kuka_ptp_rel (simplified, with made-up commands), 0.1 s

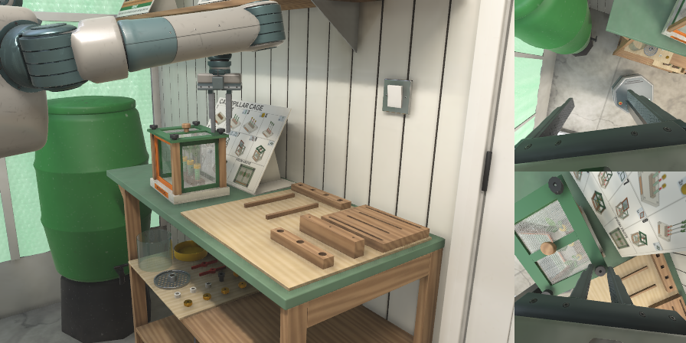R joints 101 37 -101 95 -81 85 -150, 639 -205 214, 0 0 -100, 46 -89 0, 34. L joints 110 79 -82 128 -69 109 -127, 397 420 338, 0 0 -100, 0 -100 0, 128. Torso joints 782. Base. Camera -484 -1012 456, 83 50 -26, 52 -86 0

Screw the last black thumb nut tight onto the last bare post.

R: PTP_REL {A1 0.00, A2 -0.04, A3 0.05, A4 -0.06, A5 0.00, A6 0.05, A7 -0.27}
